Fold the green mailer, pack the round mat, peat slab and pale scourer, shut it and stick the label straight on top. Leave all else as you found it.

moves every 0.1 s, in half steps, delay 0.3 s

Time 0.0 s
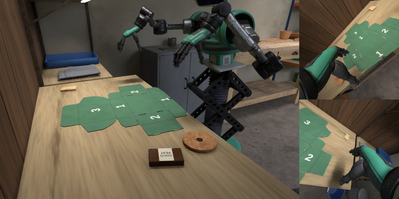C523 R472550541500600500403500477096t515488623i521606624m504606625r487607622l472604602e519523626 L541547447500600500598500522096t515512623i521394624m504394625r487393622l472396602e628553458

hold
R500490500e502478506 L501492502
R503474500e504440509 L503476500e489492506
R501456502500500503500e511410511 L503458500e486480508
R501452502e516408508 L501454502e487472510
R501464502e514424505 L500466500e493472508
R500486500e508452501 Le492490506
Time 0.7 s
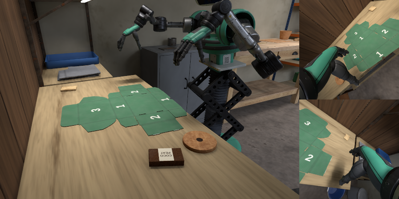C523 R473546541500600501403500477096t515488623i521606624m504606625r487607622l472604602e519518627 L541544447500600500598500522096t515512623i521394624m504394625r487393622l472396602e627552458

R497502500e503480500
hold
hold
hold
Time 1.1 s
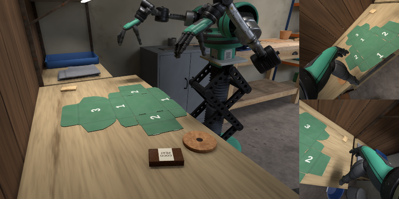C523 R473540541499600500403499477096t515488623i521606624m504606625r487607622l472604602e522503628 L541538447500600500598500522096t515512623i521394624m504394625r487393622l472396602e625547460

hold
B501502500
B504508502
B509518505
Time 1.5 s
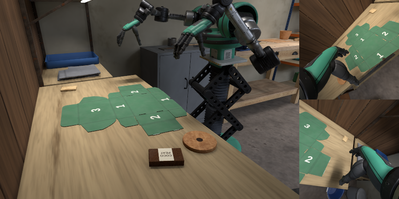C523 R472541541499600500403499477096t515488623i521606624m504606625r487607622l472604602e522503628 L541539447500600500598500522096t515512623i521394624m504394625r487393622l472396602e624548460

B515530509
R499502488502500499500 B520542511
B524551514
L498504491 B527557515
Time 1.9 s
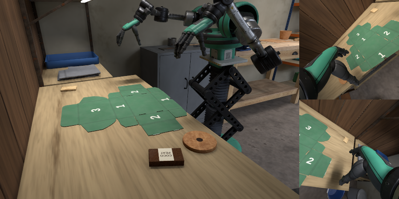C523 R472541537499600500403499476096t515488623i521606624m504606625r487607622l472604602e521503624 L541538443500600500597500523096t515512623i521394624m504394625r487393622l472396602e624548457

B529561517
B530563517
B530563517
B529560516
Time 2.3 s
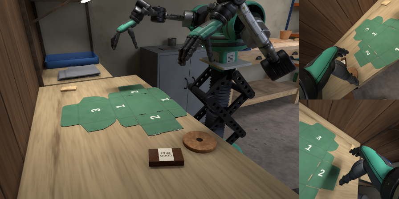C523 R469541507499600501404500472096t515488623i521606624m504606625r487607622l472604602e515503600 L541539416500600500596500527096t515512623i521394624m504394625r487393622l472396602e624548436

B527556515
B524549514
B520540511
B514529508
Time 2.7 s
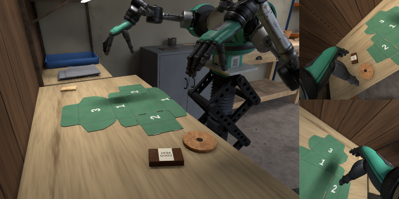C523 R466541473499600501405500468096t515488623i521606624m504606625r487607622l472604602e508503568 L543539386500600500595500531096t515512623i521394624m504394625r487393622l472396602e625547410

B509518505
hold
hold
hold
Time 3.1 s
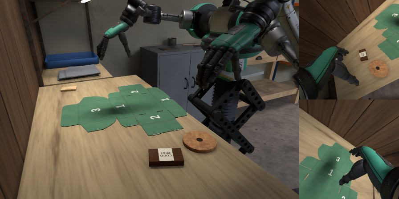C523 R466541453499600501406500465096t515488623i521606624m504606625r487607622l472604602e504502546 L544539368500600501594500534096t515512623i521394624m504394625r487393622l472396602e626547392

hold
hold
hold
hold
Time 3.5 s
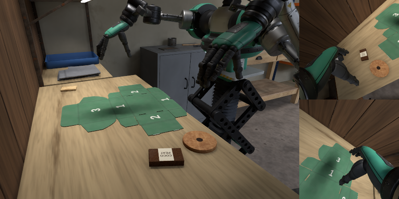C523 R466541453499600500406499465096t515488623i521606624m504606625r487607622l472604602e504502544 L545538368500600500594500534096t515512623i521394624m504394625r487393622l472396602e627547390

hold
hold
hold
hold
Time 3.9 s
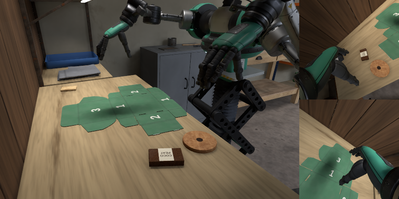C523 R466541451499600501406500465096t515488623i521606624m504606625r487607622l472604602e504503544 L545539367500600500594500534096t515512623i521394624m504394625r487393622l472396602e627547390

Lm500503500
Li498500500m500520498r500513502l500503502
Li496500500m500547483r501546492l502524507
Li495500500m502555459r502561468l506556494
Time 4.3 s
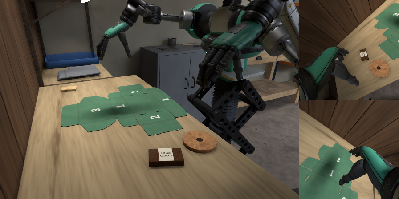C523 R466541452499600501406500465096t515488623i521606624m504606625r487607622l472604602e504503544 L545538367500600500594500534096t515512623i521394624m504394625r487393622l472396602e627547390

Lm503538455r502548450l507560465
Li498500500m502514468r502520459l504536454
Ll501508468
Ll500499486
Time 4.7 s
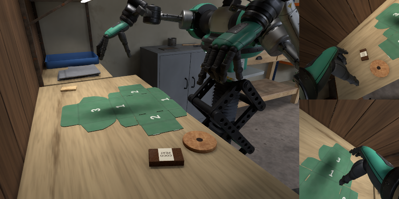C523 R466541452499600500406500465096t515488623i521606624m504606625r487607622l472604602e504503544 L545538367500600500594500534075t515512623i517395624m505450596r488451601l476440604e627547390

Lr500500495l501499494
Rm500497500 Lr500500495
Ri498500500m500480498r500487501l500497502 Lr500500498
Ri496500500m500453483r500460494l502476507 Lr500500498
